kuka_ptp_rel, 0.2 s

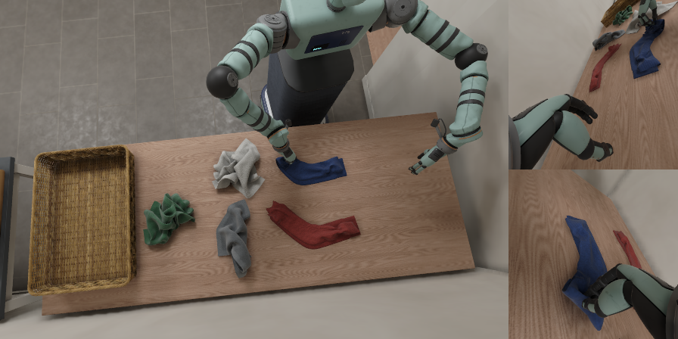R joints 120 70 -141 122 55 -25 79, 450 -235 50, -15 -8 -99, 87 47 -17, 0, tips 13 33 104, 17 44 105, 4 43 104. L joints 72 63 -52 83 114 -70 0, 608 226 151, 0 -1 -100, -64 77 0, 46, tips 13 -10 105, 18 -69 106, 3 -69 106. Torso joints 212. Base. Camera 700 -414 1186, -19 3 -98, 22 98 -1

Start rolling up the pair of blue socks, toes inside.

R: PTP_REL {A1 5.02, A2 -7.62, A3 -4.65, A4 -5.17, A5 24.31, A6 4.01, A7 -19.88}
L: PTP_REL {A1 -0.05, A2 -0.04, A3 -0.03, A4 0.01, A5 -0.08, A6 0.06, A7 0.01}
L: GRIP(45.8)
